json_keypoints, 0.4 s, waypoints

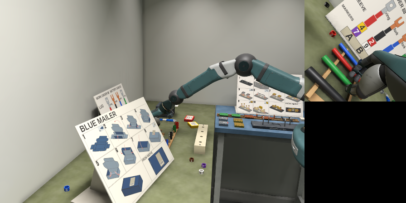R 813 -24 850, 13 -17 -98, 98 18 10, 17, tips 15 31 125, 24 63 125, 6 62 126. Base. Camera 274 1157 1339, 40 -88 -25, -91 -41 0
{"arm": {"points": [797.8, -3.8, 967.8, 795.1, -27.6, 848.7, 831.2, -20.9, 852.3], "thumb": [15.1, 30.7, 124.6], "index": [23.8, 62.8, 125.5], "middle": [6.0, 62.4, 125.6]}, "base": [0.0, 0.0, 0.000]}

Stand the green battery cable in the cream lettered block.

{"arm": {"points": [797.9, -3.9, 954.3, 803.6, -26.0, 836.1, 823.1, -22.4, 838.0], "thumb": [15.1, 34.2, 124.6], "index": [23.8, 54.8, 125.5], "middle": [6.0, 56.4, 125.3]}}
